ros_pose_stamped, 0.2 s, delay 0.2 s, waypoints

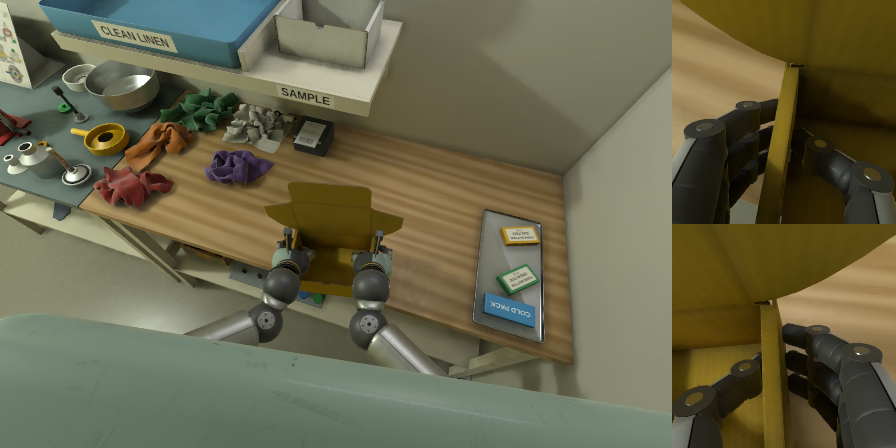R 493 -34 71, 68 -4 -73, -1 -100 4, 5, tips 0 -15 144, 23 6 146, 0 7 145, -23 7 145. L 487 180 58, 71 10 -69, 11 -99 -3, 4, tips 0 12 143, 23 -9 147, 0 -9 147, -23 -10 146. Base. Head 8 59. Camera 120 16 838, 51 7 -86, 15 -99 0
right_pose: {position: {x: 0.4935, y: -0.0338, z: 0.0713}, orientation: {x: 0.931, y: 0.003, z: 0.364, w: 0.022}}
right_gripper: {position: 0.0045}
right_thumb: {thumb_x: 0.0000, thumb_y: -0.0152, thumb_z: 0.1440}
right_index: {index_x: 0.0230, index_y: 0.0065, index_z: 0.1457}
right_middle: {middle_x: 0.0000, middle_y: 0.0070, middle_z: 0.1453}
right_ring: {ring_x: -0.0230, ring_y: 0.0072, ring_z: 0.1455}
left_pose: {position: {x: 0.4865, y: 0.1799, z: 0.0577}, orientation: {x: -0.919, y: -0.046, z: -0.391, w: 0.033}}
left_gripper: {position: 0.0036}
left_thumb: {thumb_x: 0.0000, thumb_y: 0.0124, thumb_z: 0.1425}
left_index: {index_x: 0.0230, index_y: -0.0086, index_z: 0.1467}
left_middle: {middle_x: 0.0000, middle_y: -0.0089, middle_z: 0.1466}
left_ring: {ring_x: -0.0230, ring_y: -0.0095, ring_z: 0.1461}
base: {forward: 0.0000, left: 0.0000, turn_left: 0.000}
head: {pan: 0.147, tilt: 1.028}

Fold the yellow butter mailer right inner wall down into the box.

right_pose: {position: {x: 0.4937, y: -0.0368, z: 0.0710}, orientation: {x: 0.932, y: -0.001, z: 0.362, w: 0.014}}
right_gripper: {position: 0.0007}
right_thumb: {thumb_x: 0.0000, thumb_y: -0.0025, thumb_z: 0.1391}
right_index: {index_x: 0.0230, index_y: -0.0013, index_z: 0.1427}
right_middle: {middle_x: 0.0000, middle_y: -0.0018, middle_z: 0.1415}
right_ring: {ring_x: -0.0230, ring_y: -0.0036, ring_z: 0.1407}
left_pose: {position: {x: 0.4867, y: 0.1753, z: 0.0586}, orientation: {x: -0.919, y: -0.037, z: -0.392, w: 0.031}}
left_gripper: {position: 0.0006}
left_thumb: {thumb_x: 0.0000, thumb_y: -0.0024, thumb_z: 0.1361}
left_index: {index_x: 0.0230, index_y: 0.0029, index_z: 0.1416}
left_middle: {middle_x: 0.0000, middle_y: 0.0021, middle_z: 0.1422}
left_ring: {ring_x: -0.0230, ring_y: 0.0004, ring_z: 0.1420}
